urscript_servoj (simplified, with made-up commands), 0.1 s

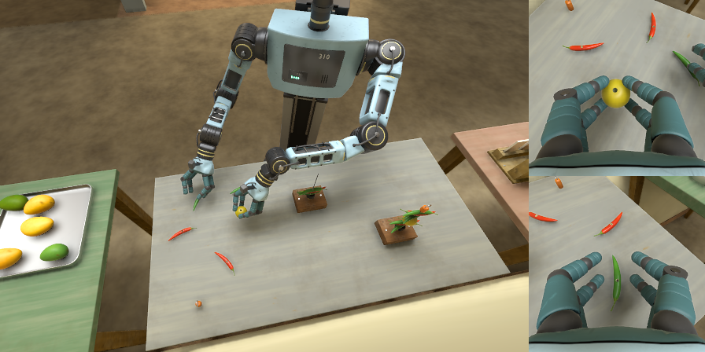R joints -6 23 1 118 7 -61 112, 538 -336 914, 78 -14 -61, -18 -98 -1, 38, tips 19 -27 131, 19 27 131, -19 27 131, -19 -27 131. L joints 64 2 -78 72 38 -54 125, 581 -145 940, 53 -43 -73, -63 -78 0, 16, tips 19 14 130, 19 -18 131, -19 -20 131, -19 18 131. Torso joints 734. Base. Camera 889 -2 1719, -51 -11 -86, -21 98 0
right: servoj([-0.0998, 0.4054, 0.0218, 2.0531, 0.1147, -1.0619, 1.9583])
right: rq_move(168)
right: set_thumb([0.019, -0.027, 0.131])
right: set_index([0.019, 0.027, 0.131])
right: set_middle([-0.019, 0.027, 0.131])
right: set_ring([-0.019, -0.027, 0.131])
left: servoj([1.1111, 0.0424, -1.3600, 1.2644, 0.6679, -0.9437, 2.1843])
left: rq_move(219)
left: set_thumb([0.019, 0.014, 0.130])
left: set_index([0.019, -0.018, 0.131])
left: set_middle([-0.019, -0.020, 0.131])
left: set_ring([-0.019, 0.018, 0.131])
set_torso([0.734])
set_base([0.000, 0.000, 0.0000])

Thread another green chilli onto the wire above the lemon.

right: servoj([-0.0998, 0.4207, 0.0146, 2.0547, 0.1170, -1.0627, 1.9733])
right: set_index([0.019, 0.027, 0.130])
left: servoj([1.1601, 0.2093, -1.3040, 1.5455, 0.7323, -1.0935, 2.2109])
left: rq_move(255)
left: set_thumb([0.019, 0.000, 0.124])
left: set_index([0.019, 0.004, 0.121])
left: set_middle([-0.019, 0.004, 0.120])
left: set_ring([-0.019, -0.005, 0.120])
